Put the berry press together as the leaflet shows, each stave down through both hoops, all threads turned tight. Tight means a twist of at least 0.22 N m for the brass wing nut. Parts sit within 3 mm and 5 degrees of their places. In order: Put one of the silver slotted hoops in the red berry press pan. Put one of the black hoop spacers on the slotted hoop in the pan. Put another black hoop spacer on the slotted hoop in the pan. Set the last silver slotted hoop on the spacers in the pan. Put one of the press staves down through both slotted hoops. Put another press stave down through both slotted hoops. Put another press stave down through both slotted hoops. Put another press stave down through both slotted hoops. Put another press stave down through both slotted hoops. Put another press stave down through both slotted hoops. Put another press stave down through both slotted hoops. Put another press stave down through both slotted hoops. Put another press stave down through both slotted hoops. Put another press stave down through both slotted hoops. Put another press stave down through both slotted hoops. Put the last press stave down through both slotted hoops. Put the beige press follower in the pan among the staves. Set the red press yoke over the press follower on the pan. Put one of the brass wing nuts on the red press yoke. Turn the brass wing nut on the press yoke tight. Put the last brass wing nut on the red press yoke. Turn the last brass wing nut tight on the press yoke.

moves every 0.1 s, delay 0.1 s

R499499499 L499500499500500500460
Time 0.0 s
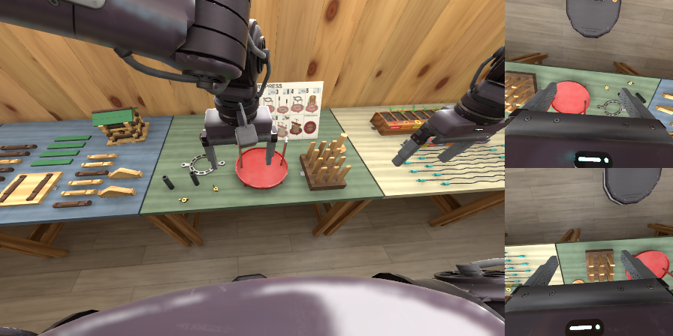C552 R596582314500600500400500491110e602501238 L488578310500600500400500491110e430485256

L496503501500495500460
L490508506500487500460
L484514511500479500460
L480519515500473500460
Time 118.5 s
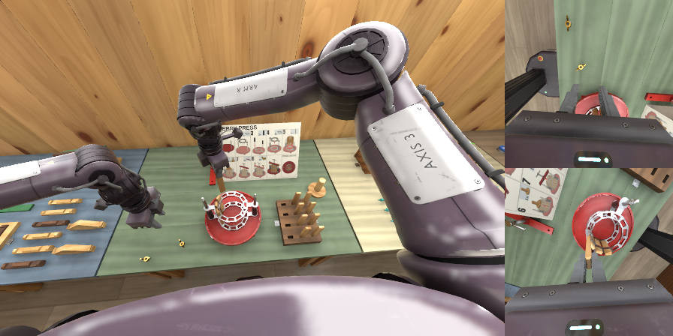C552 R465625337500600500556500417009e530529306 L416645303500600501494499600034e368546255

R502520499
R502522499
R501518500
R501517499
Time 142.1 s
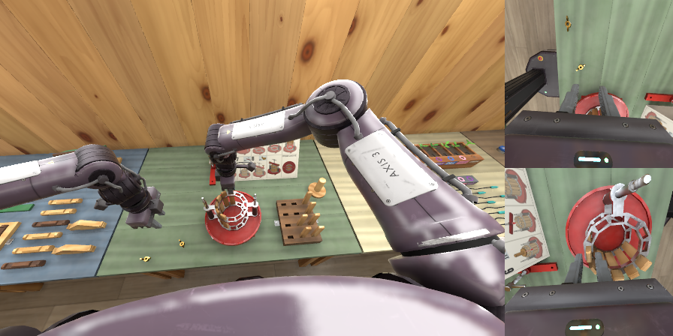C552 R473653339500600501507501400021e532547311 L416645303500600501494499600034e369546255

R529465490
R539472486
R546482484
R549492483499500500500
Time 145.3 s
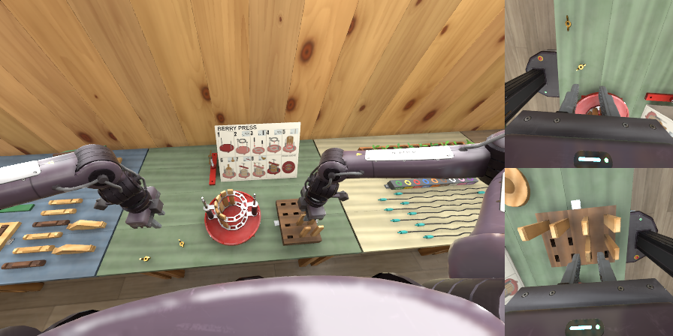C552 R546663314500600500506500400029e604554289 L416645303500600501494499600034e368546255

R501510499
hold
hold
R501499499501499499471
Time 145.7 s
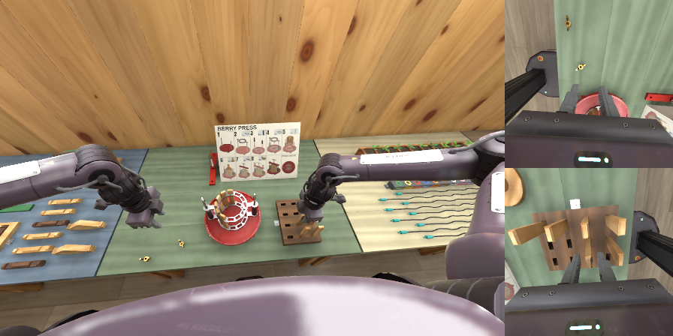C552 R546667313500600500506500400029e603556290 L416645303500600501494499600034e368546255

hold
R500500499500500500500
hold
hold
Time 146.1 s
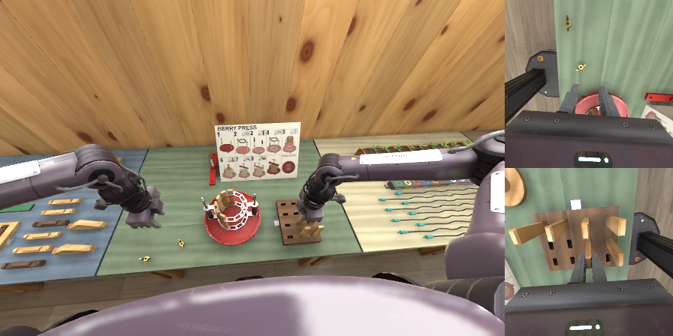C552 R546667314501600500507500400009e603556291 L416645303500600501494499600034e368546255

hold
R500497499
R500486499
R500473499
R500469499
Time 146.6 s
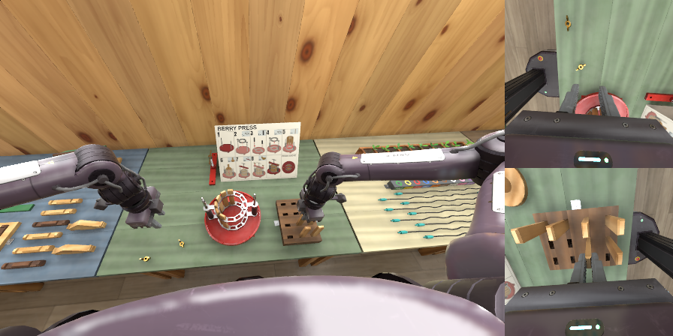C552 R546664313500600500507500400009e604555290 L416645303500600501494499600034e368546255

R498470498e502487497
R489467498e495485504
R478465498e488484511
R465468498e477486521
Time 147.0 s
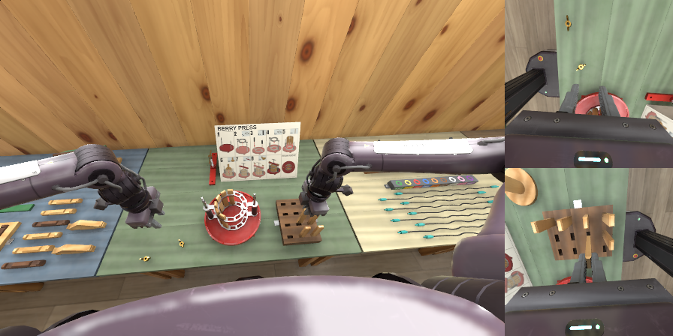C552 R544650313500600500507500400009e605549288 L416645303500600501494499600034e367546255

R455474497e466487528
R449478496e459486530
R448481496e454480527
R449481496e451481523
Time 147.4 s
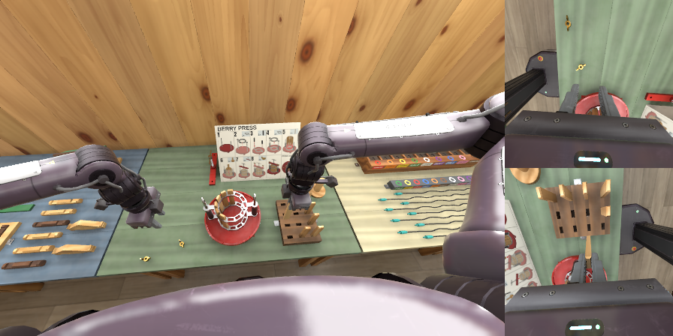C552 R526639313501600500507500400009e592543299 L416645303500600501494499600034e368546255

R449481495e451481518
R449481495e450480513
R450481496e451483509
R450482497e453489506
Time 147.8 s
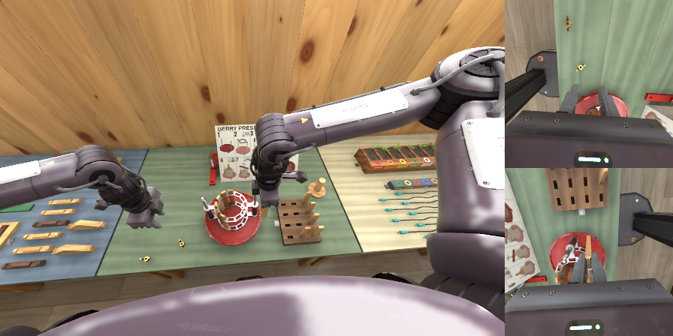C552 R503631312501600500507500400009e571534307 L416645303500600501494499600034e368546255

R450483497e455492503
R455486496e457487498
R463490496e462487495
R477500498e475497498
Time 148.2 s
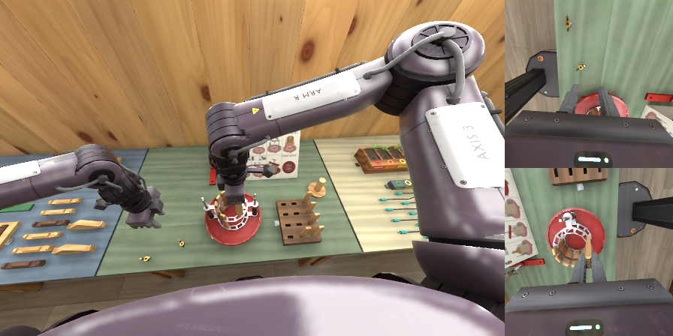C552 R481623311501600500506500400009e550528308 L416645303500600501494499600034e368546255

R490509499e487506501
R498508499e495506502
Re498503501
R502500499
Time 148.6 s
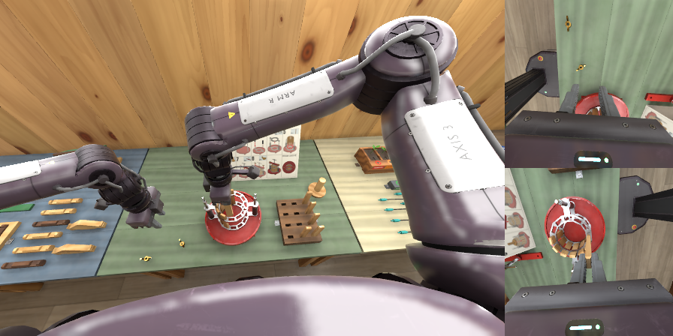C552 R474625311501600500506500400009e543528308 L416645303500600501494499600034e369546255

hold
hold
hold
hold
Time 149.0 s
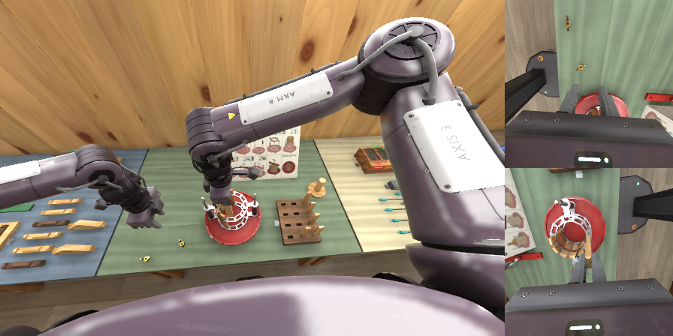C552 R474625310500600500507500400009e543528308 L416645303500600501494499600034e368546255

R503499499
hold
hold
hold
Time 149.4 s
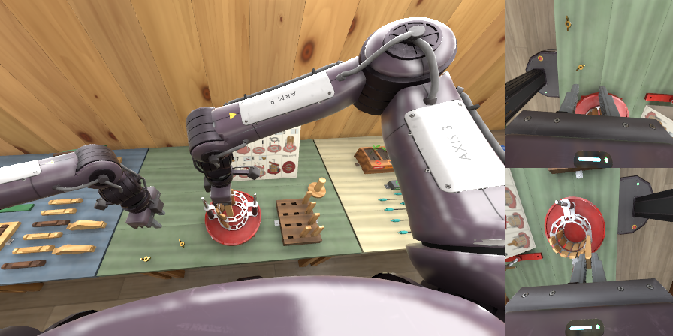C552 R475625310500600500507500400009e543528308 L416645303500600501494499600034e368546255

R500509499
R500519499499499501500
R501522499
R502519500500500500500
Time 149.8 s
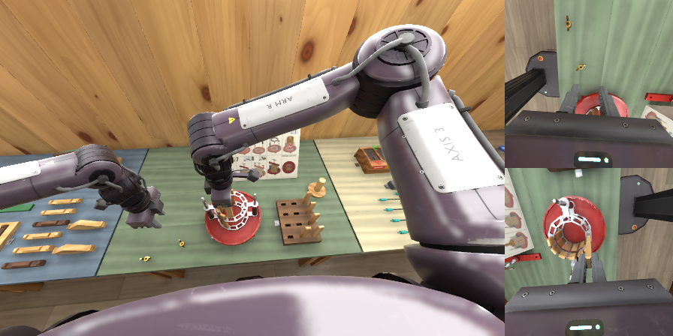C552 R474630310500600500507500400009e543531309 L416645303500600501494499600034e368546255

R501518500
R501519499
R501525498e492512502
R501532498
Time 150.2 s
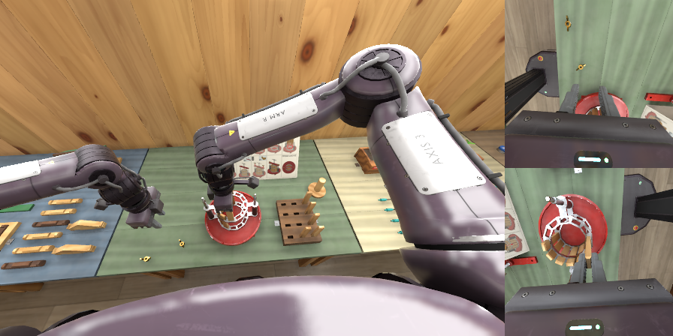C552 R474638311500600499507499400009e541536310 L416645303500600501494499600034e368546255

R502535499
R502533499
R501527499
R501520499
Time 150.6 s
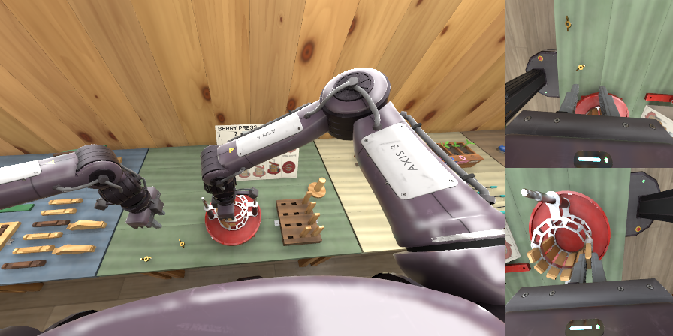C552 R474653310500600499507499400009e537544312 L416645303500600501494499600034e368546255

R501514499
R502510499
R501505499
R501501499
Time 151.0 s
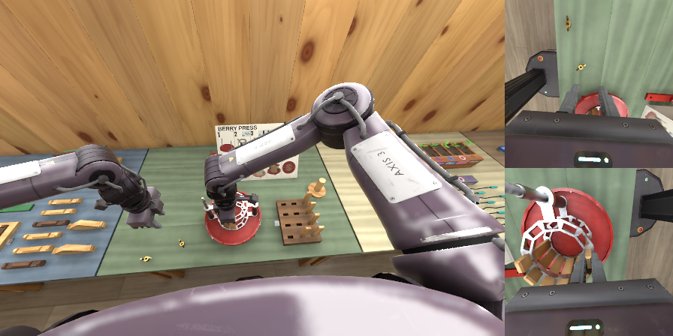C552 R474661311500600499507499400009e536549312 L416645303500600501494499600034e368546255

hold
hold
R501500499500500500512
hold
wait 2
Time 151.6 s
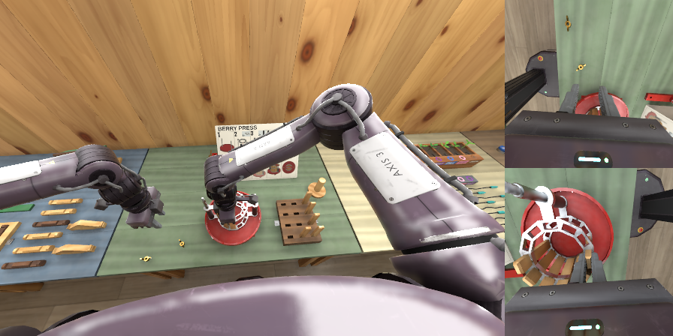C552 R474661311500600500507500400009e536550312 L416645303500600501494499600034e368546255

hold
hold
R501494499
R502484499e501487499
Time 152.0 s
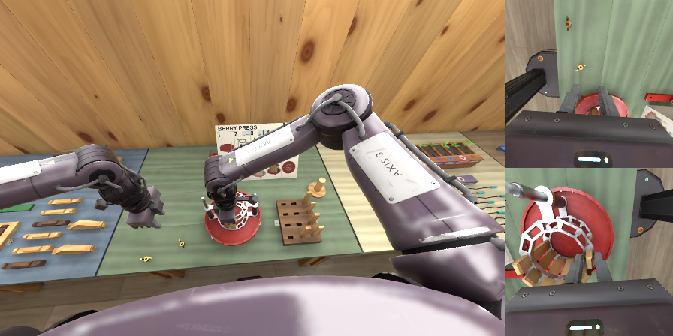C552 R474661311500600500507499400021e536550312 L416645303500600501494499600034e368546255

R508479498e508484500
R517481497e517485501
R530487496500500500508
R543494495
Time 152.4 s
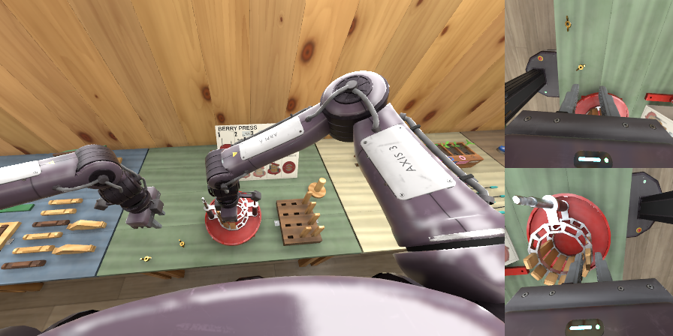C552 R478654310500600500507500400021e540544312 L416645303500600501494499600034e369546255

R551499493
R554500493
R554500493e548493494
R554501492500501500500e551499490
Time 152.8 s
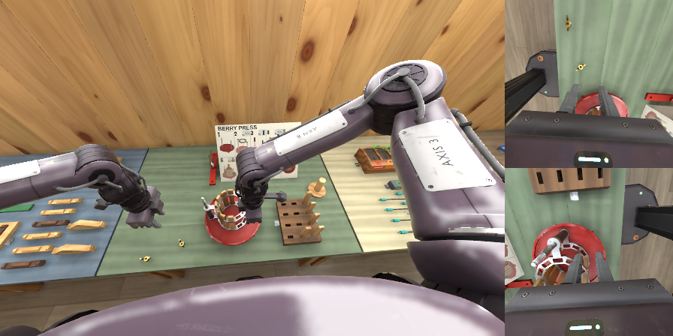C552 R498652308500600500507500400029e559540311 L416645303500600501494499600034e368546255

R554501492e558507485
R554501493500500500500e561516479
R554500494e563520471
R555501493e561520463
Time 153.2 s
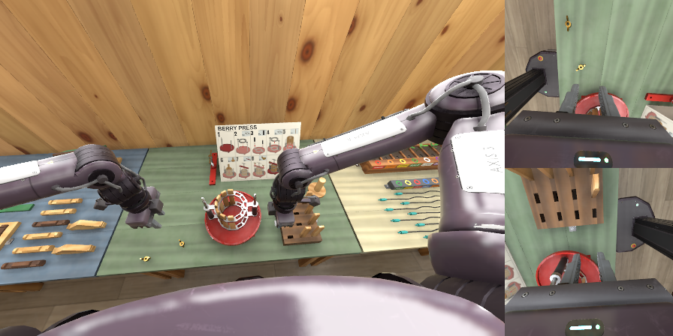C552 R524653304499600500507500400029e591546300 L416645303501600501494499600034e368546255

R551502493e552516460
R545503494e540511462
R533506495e528513470
R517511498
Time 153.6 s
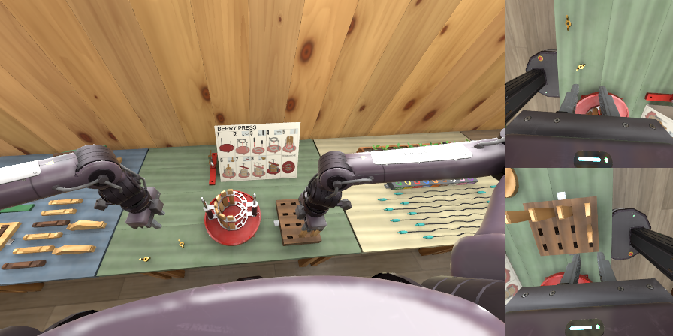C552 R542654302499600500507500400029e606550287 L415645303500600501494499600034e367546255

R507512499
hold
hold
R500499499
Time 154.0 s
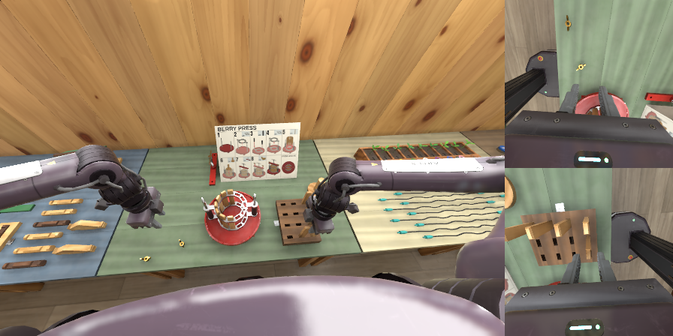C552 R547658301500600499507499400029e610554283 L416645303500600501494499600034e368546255

hold
R500505499
R499513499501501500500
R499519499
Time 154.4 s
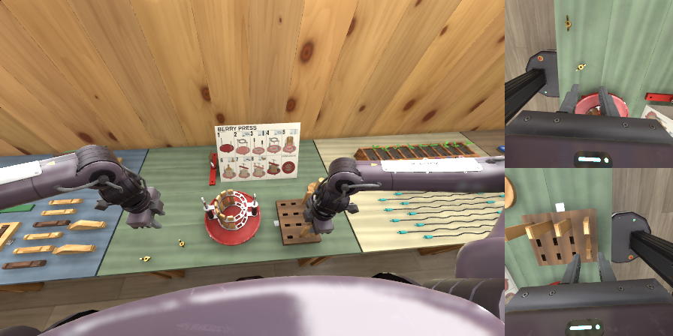C552 R547659301500600500507500400029e610554283 L416645303500600501494499600034e368546255

R499519499
R500514499
hold
Re500504499
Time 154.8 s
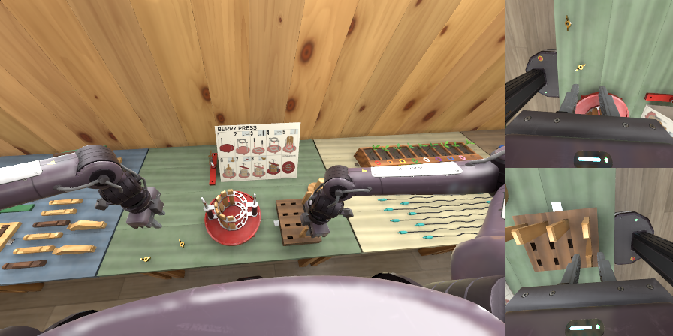C552 R547667301500600500506500400029e608558285 L416645303500600501494499600034e368546255

R500499499
R500500498500500500471
hold
hold
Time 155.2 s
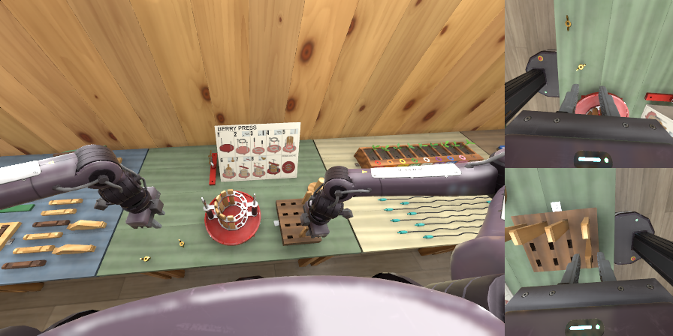C552 R547667301500600500506500400029e608559285 L416645303500600501494499600034e368546255

hold
hold
hold
hold
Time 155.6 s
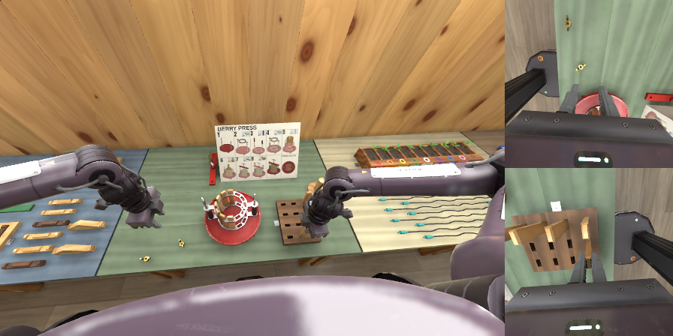C552 R547667301500600500506500400009e608559285 L416645303500600501494499600034e368546255

hold
R500492500
R500479500
R501470499
R501469499
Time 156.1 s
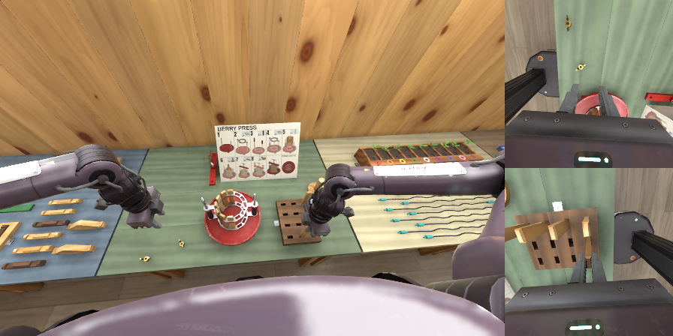C552 R547663301500600500506500400009e609557283 L416645303500600501494499600034e368546255

R499466499
R497460500
R494454503500501500500e498482500
R489450505500503500500e492473506
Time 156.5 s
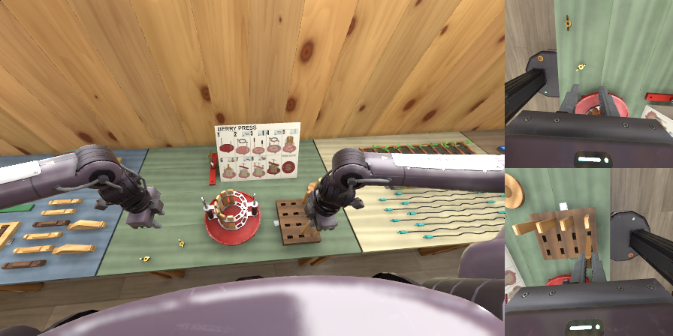C552 R546645302500600501506501400009e612550280 L416645303500600501494499600034e368546255

R482450508500504499500e484462514
R476452511499505499500e476456518
R470457515499506500500e469452517
R464463518500508501500e464456517
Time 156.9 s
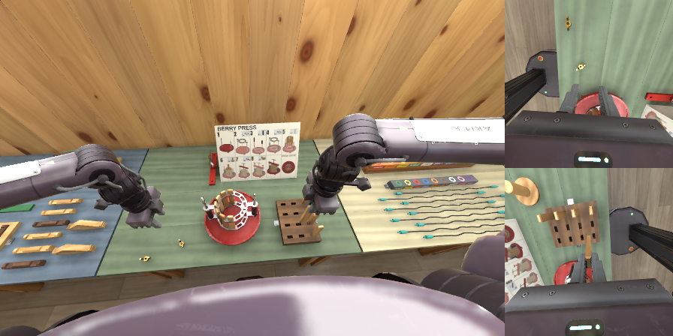C552 R539626306500600501500501400009e606537284 L416645303500600501494499600034e368546255

R461470520500509500500e461467519
R458477521500509500500e456472519
R460484520500509501500e457480517
R467489517501507501500e466489514
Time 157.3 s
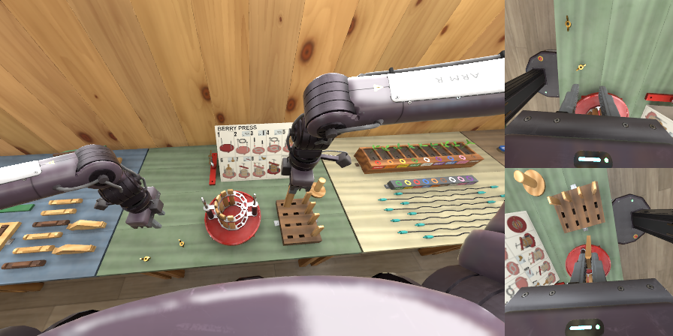C552 R522612315501600500487500401009e589520292 L416645303500600501494499600034e368546255

R471493515501507501500e469497514
R469494516500507501500e467498514
R464496519500508500500
R457498522500510500500
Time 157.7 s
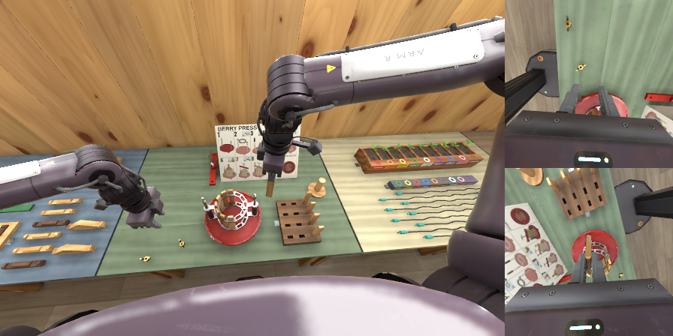C552 R508609323500600500476500403009e575517298 L416645303500600501494499600034e368546255

R453504524501510500500
R454511524501510501500
R462521520501509501500
R475531514501506500500e465520509
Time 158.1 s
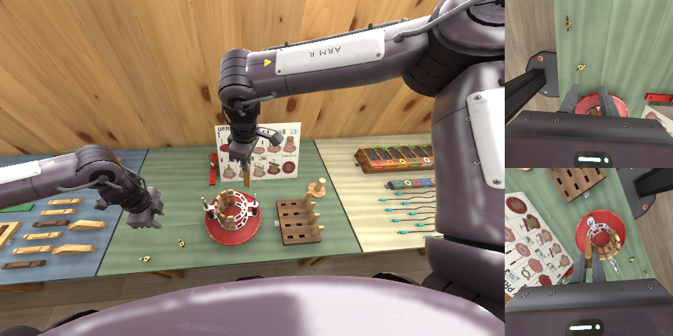C552 R488610333501600500461500408009e554520305 L416645303500600501494499600034e368546255

R487533507501503500500e477519507
R496527502500502501500e489517506
R501517500e496510503
R503507499e497505501
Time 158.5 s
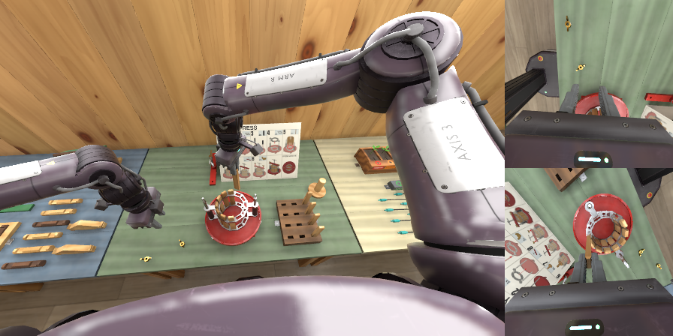C552 R480624338501600500455500411009e544528308 L416645303500600501494499600034e369546255

R502501498
hold
hold
R501510499
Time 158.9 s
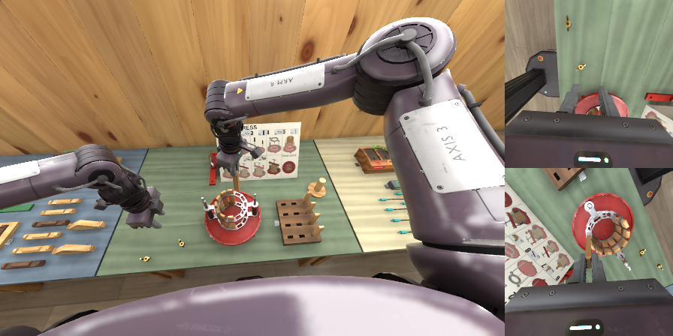C552 R480625338500600500455500411009e544528308 L416645303500600501494499600034e368546255

R502520499501499500500
R502522499
R501518499
R501517498
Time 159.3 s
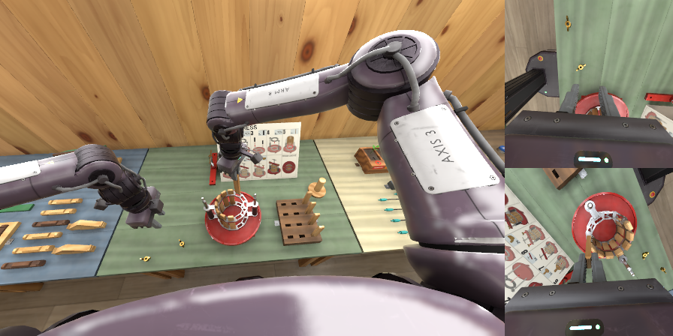C552 R480632338500600501456501410009e543532309 L416645303500600501494499600034e368546255

R501519499
R501526499
R501532499
R501534499e492521503
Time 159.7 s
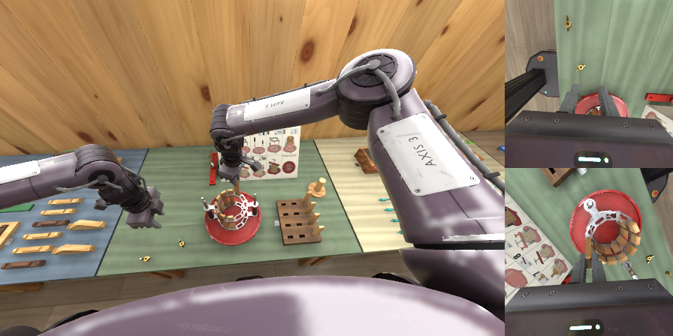C552 R480642338500600501456501410009e541538311 L416645303500600501494499600034e368546255

R501533499e491520502
R502527498e493517501
R502520498e493514500
R501514499
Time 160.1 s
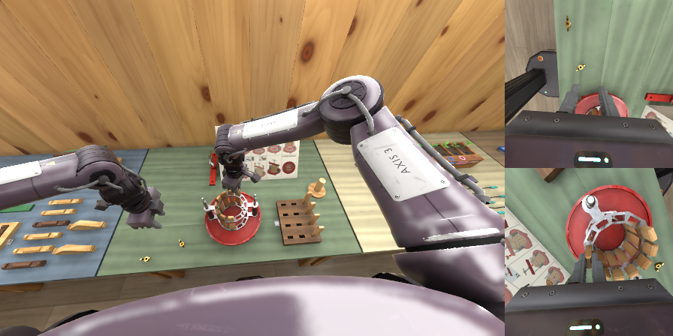C552 R480656338500600501456501410009e538547312 L416645303500600501494499600034e368546255

R501511499
R501506499
hold
hold
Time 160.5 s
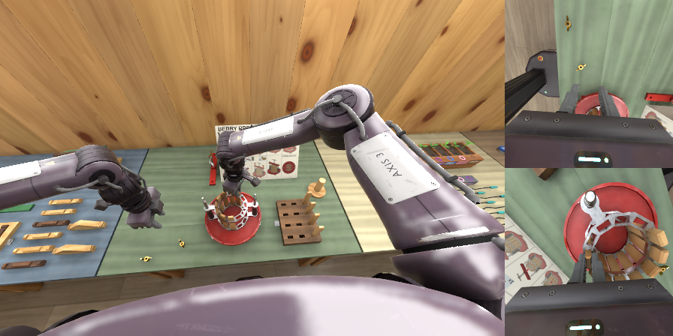C552 R480661338500600501456501410009e537550312 L416645303500600501494499600034e368546255

R501499499
hold
hold
hold
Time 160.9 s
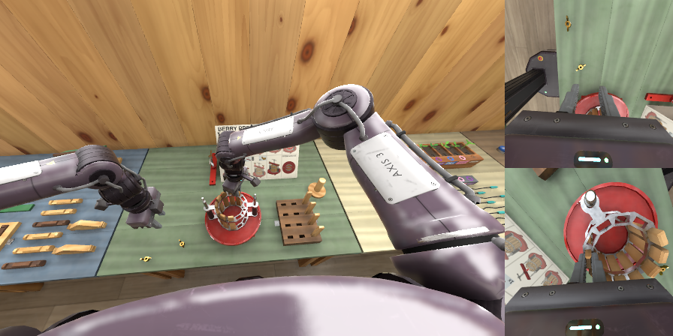C552 R480661338500600501456501410009e537550312 L416645303500600501494499600034e368546255

R501499499500500500512
hold
hold
hold
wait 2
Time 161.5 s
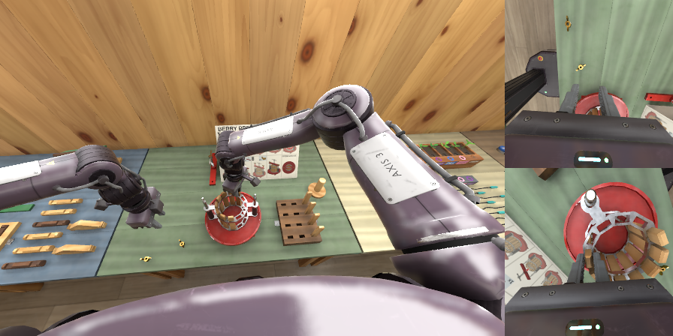C552 R480661338501600501456501410021e537550312 L416645303500600501494499600034e368546255

R502496499
R502488499
R503477498
R507467499500499500500
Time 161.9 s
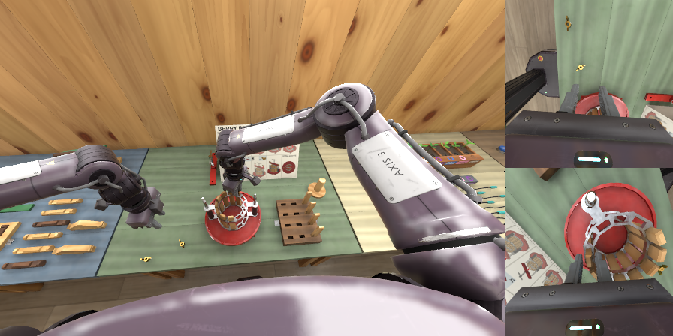C552 R480659338500600501456501410021e538549312 L416645303500600501494499600034e368546255

R514464499500497500500
R524469499500495501500e523476498
R536480500500494501508
R546493500500492500500
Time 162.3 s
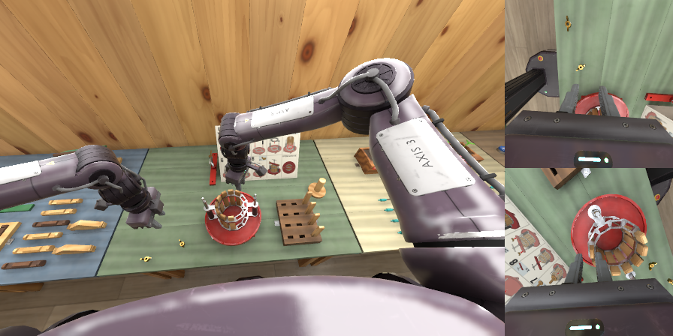C552 R485645338500600501460501408021e546539311 L416645303500600501494499600034e369546255

R552504500499490500500
R554508501499490500500
R554508501500490500500e539505494
R553509500500490500500e541509492
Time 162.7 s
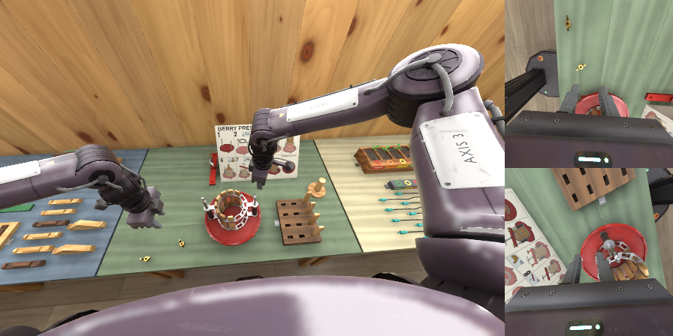C552 R506645338499600500473500404029e564535309 L416645303500600501494499600034e368546255

R553509499500490500500e542513489
R553509500500490500500e542516486
R554509500500490499500e539517484
R554509501500490499500e536515482
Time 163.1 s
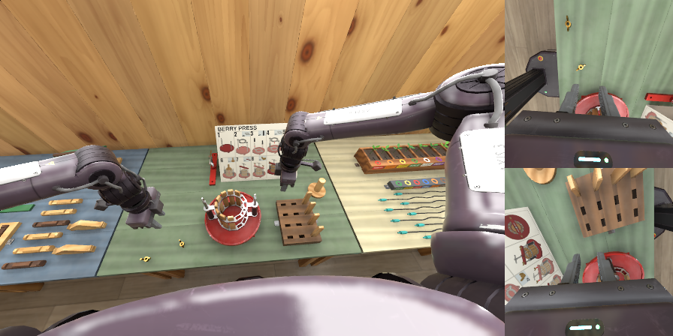C552 R529649338499600500488500401029e583540304 L416645303500600501494499600034e368546255

R551509500500490500500e534517480
R546510500500491500500e527514482
R538512500500493500500e517511487
R522514500500496500500e507512495
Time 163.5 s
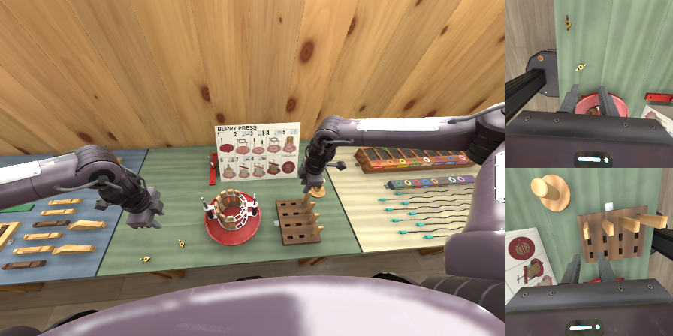C552 R551654339499600500503500400029e598547295 L416645303500600501494499600034e368546255

R509513499e501513500
R503507500e498508502
hold
hold
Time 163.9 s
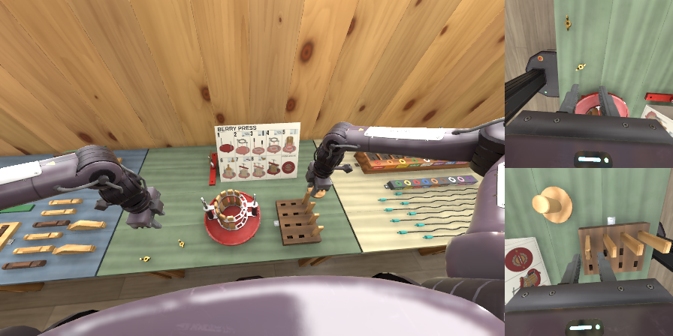C552 R557659339500600499506499400029e601551292 L416645303500600501494499600034e368546255

hold
hold
hold
R499499499
hold
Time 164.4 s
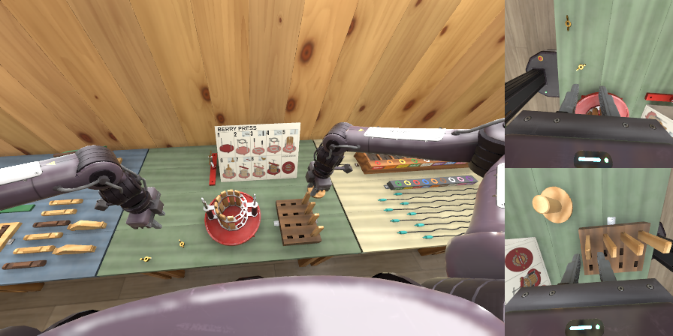C552 R557659339500600499506499400029e601551292 L416646303500600501494499600034e368546255

hold
hold
R499508499501499499500
R498516500
R499519500
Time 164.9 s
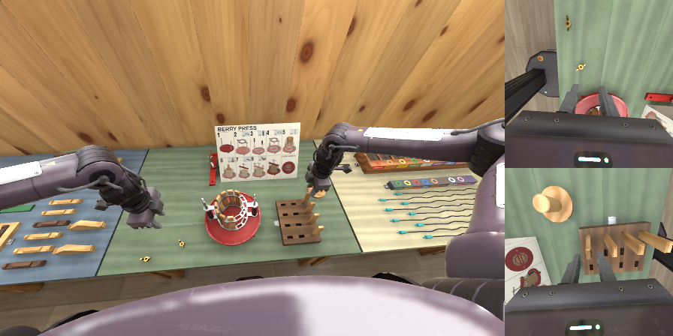C552 R557661339500600500507500400029e600553294 L416646303500600501494499600034e368546255

R500516499
R500510499
hold
R501499498
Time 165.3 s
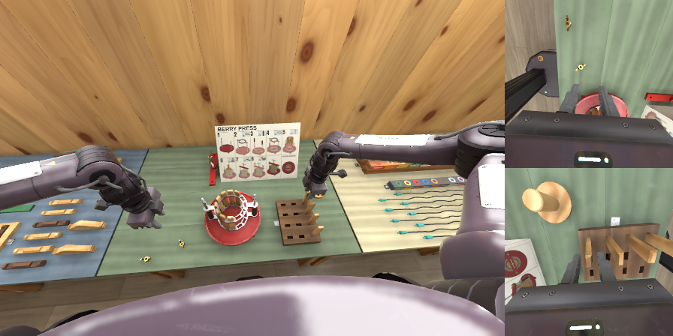C552 R557667339501600500507500400029e599555295 L416646303500600501494499600034e368546255

R501499498500500500471
hold
R500499499
hold
